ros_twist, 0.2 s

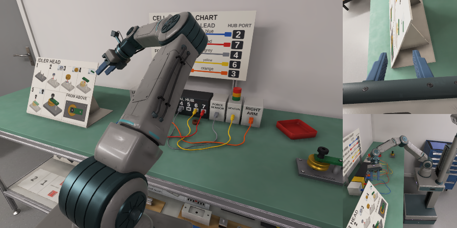R 594 381 236, -10 77 -63, 96 -9 -26, 45. Base. Camera -127 -187 468, 84 30 -46, 32 -95 -2

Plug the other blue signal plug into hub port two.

twist: {linear: {x: 0.023, y: 0.044, z: -0.012}, angular: {x: 0.33, y: 0.54, z: -0.12}}
gripper: {position: 0.045}
cmd_vel: {linear: {x: 0.000, y: 0.000}, angular: {z: 0.00}}
